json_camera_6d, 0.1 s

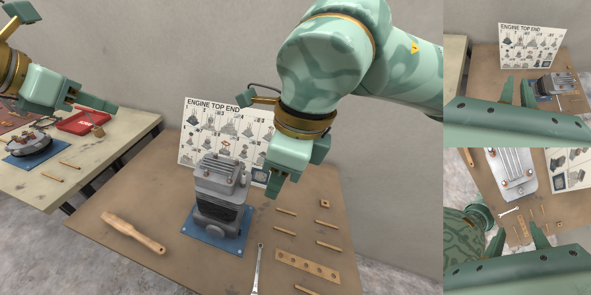R 100 59 304, -1 73 68, 46 -60 65, 50. L -235 -84 340, 40 14 90, 82 37 -43, 15. Base. Head 0 41. Camera 567, 0 -75 -66
{"right": {"position": [0.100, 0.059, 0.304], "rotation": [-0.886, -0.324, 0.333, 0.465, -0.602, 0.649], "gripper": 0.050}, "left": {"position": [-0.235, -0.084, 0.340], "rotation": [0.399, -0.916, -0.034, 0.824, 0.374, -0.426], "gripper": 0.015}, "base": [0.000, 0.000, 0.000], "head": [0.001, 0.722]}

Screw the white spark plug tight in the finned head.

{"right": {"position": [0.100, 0.059, 0.299], "rotation": [-0.885, -0.322, 0.336, 0.465, -0.599, 0.652], "gripper": 0.050}, "left": {"position": [-0.236, -0.084, 0.341], "rotation": [0.399, -0.916, -0.034, 0.824, 0.374, -0.426], "gripper": 0.015}, "base": [0.000, 0.000, 0.000], "head": [0.001, 0.722]}
